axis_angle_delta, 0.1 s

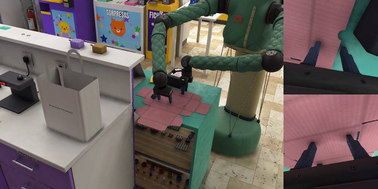R 875 -109 18, -41 -11 -91, 26 -97 0, 70. L 702 -83 16, 8 3 -100, -96 -27 -9, 46. Base. Camera 2070 834 996, -61 -59 -53, -69 72 0

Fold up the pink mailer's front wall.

right position: -0.4 -0.1 -1.5; rotation: -0.52 0.04 0.85 0.5; gripper: 7.0
left position: 0.9 0.4 -0.1; rotation: 0.01 -1.00 0.00 0.4
base: 0.0 0.0 0.0
